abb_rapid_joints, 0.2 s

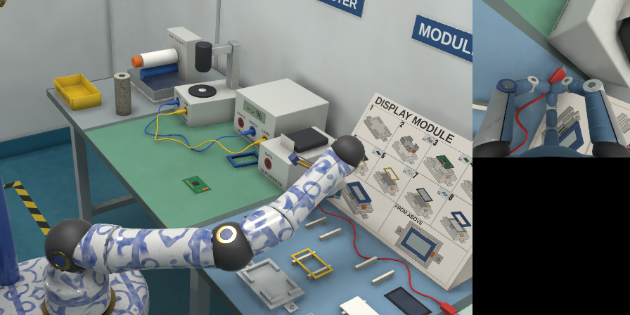R joints 46 82 112 58 115 -91 -170, 665 -50 41, 21 54 -81, 95 7 29, 2, tips 0 -10 133, 6 3 130, -8 5 133. Torso joints 299. Base. Camera -155 -933 847, 47 72 -52, 86 -51 6
MoveAbsJ [46.4,81.5,111.7,58.2,114.9,-91.0,-170.2], vmax, fine, tool0;
g_MoveTo 1.7;
Set_thumb [0.0,-10.3,132.6];
Set_index [6.3,3.1,130.5];
Set_middle [-7.5,5.4,133.0];
Set_torso [299.2];
Set_base [0.0,0.0,0.0];

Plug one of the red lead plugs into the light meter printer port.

MoveAbsJ [46.3,81.4,112.0,57.8,115.2,-91.0,-170.1], vmax, fine, tool0;
g_MoveTo 0.0;
Set_thumb [0.0,-6.9,129.6];
Set_index [4.8,2.1,129.5];
Set_middle [-3.6,1.7,129.8];
Set_base [0.0,-0.1,0.0];
